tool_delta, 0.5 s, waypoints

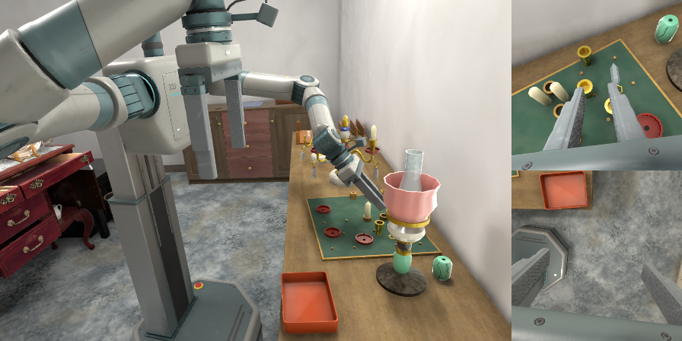R -64 153 466, 0 100 0, -26 0 -96, 128. L 354 483 850, 60 75 -28, -40 -1 -91, 32. Base. Camera 594, -3 37 93, 100 9 0

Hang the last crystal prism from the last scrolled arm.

R500500500500500500500 L503513516500502501500 B500500500
